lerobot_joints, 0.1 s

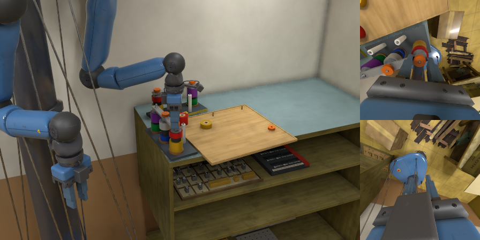R joints 8 -31 135 0 -104 0, 239 -239 123, 0 0 -100, -15 -99 0, 30. L joints 11 -23 132 0 -110 -167, 282 254 136, 0 0 -100, 41 -91 0, 38. Torso joints 832. Base. Camera 894 -887 808, -41 79 -46, 89 46 -1
{"right_j1.pos": 8.4, "right_j2.pos": -31.2, "right_j3.pos": 135.0, "right_j4.pos": 0.1, "right_j5.pos": -103.7, "right_j6.pos": 0.2, "right_grip.pos": 32, "left_j1.pos": 10.8, "left_j2.pos": -22.7, "left_j3.pos": 132.5, "left_j4.pos": 0.0, "left_j5.pos": -109.9, "left_j6.pos": -166.5, "left_grip.pos": 41, "t1.pos": 831.9, "forward.pos": 0.0, "left.pos": 0.0, "turn_left.pos": 0.0}

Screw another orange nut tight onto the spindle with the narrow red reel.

{"right_j1.pos": 8.5, "right_j2.pos": -31.2, "right_j3.pos": 134.9, "right_j4.pos": 0.1, "right_j5.pos": -103.7, "right_j6.pos": 0.2, "right_grip.pos": 32, "left_j1.pos": 10.7, "left_j2.pos": -22.6, "left_j3.pos": 132.6, "left_j4.pos": 0.0, "left_j5.pos": -110.1, "left_j6.pos": -154.5, "left_grip.pos": 41, "t1.pos": 831.9, "forward.pos": 0.1, "left.pos": 0.0, "turn_left.pos": 0.0}
